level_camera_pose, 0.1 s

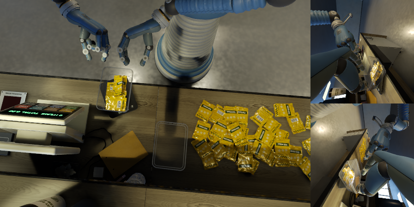R -299 939 465, -4 63 -77, 99 -8 -12, 28, tips 26 37 198, 27 112 200, 11 70 120, -18 65 106. L -102 939 444, -16 63 -76, 99 10 -12, 51, tips 26 -37 198, 37 -113 199, 7 -113 200, -22 -114 194. Camera 1124, 0 97 23, 100 0 0
R425735366496563423599492488028t500500500i500500500m500500500r500500500 L475735361484563424599510488051t500500500i500500500m500500500r500500500

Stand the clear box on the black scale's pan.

R425735367497564423599491488029r500499500 L475735362485564424599509488050
